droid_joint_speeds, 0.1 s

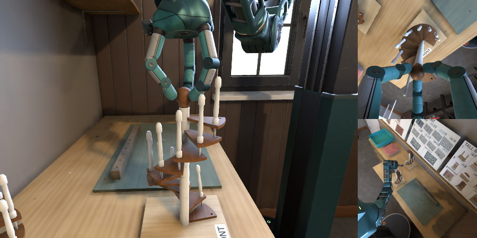R joints -52 42 81 -19 -85 -145, 453 435 281, 1 13 -99, -97 -25 -4, 24, tips 0 -20 150, 17 10 150, -18 11 150. Torso joints 830. Base. Camera 473 779 337, -3 -96 -28, -100 3 -1

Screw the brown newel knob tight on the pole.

[0.18, -0.02, 0.04, 0.80, 0.16, -0.97, 0.94, 0.000, 0.039, -0.010, -0.056, -0.041, -0.026, 0.066, -0.035, -0.035, 0.000, 0.000, 0.000, 0.00]
